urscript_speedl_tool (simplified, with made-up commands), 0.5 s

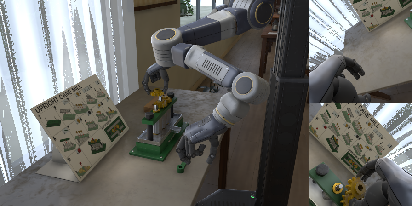R -5 390 1097, 0 100 0, -99 0 14, 46, tips 15 16 124, 24 77 125, 6 77 125, -10 42 56, -22 41 51. L 104 430 655, 0 100 0, 99 0 -16, 41, tips 15 -19 125, 24 -75 126, 6 -75 125, -10 -40 66, -21 -39 59. Base. Camera 622, -1 37 93, 100 3 0

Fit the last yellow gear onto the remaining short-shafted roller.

right: speedl(in_tool([0.054, 0.003, 0.026, 0.00, 0.00, 0.00]), a=5)
right: rq_move(172)
right: set_thumb([0.000, 0.000, 0.000])
right: set_index([0.000, 0.000, 0.000])
right: set_middle([0.000, 0.000, 0.000])
right: set_ring([0.000, 0.000, 0.000])
right: set_little([0.000, 0.000, 0.000])
left: speedl(in_tool([0.000, 0.000, 0.000, 0.00, 0.00, 0.00]), a=5)
left: rq_move(145)
left: set_thumb([0.000, 0.000, 0.000])
left: set_index([0.000, 0.000, 0.000])
left: set_middle([0.000, 0.000, 0.000])
left: set_ring([0.000, 0.000, 0.000])
left: set_little([0.000, 0.000, 0.000])
set_base([0.000, 0.000, 0.000])
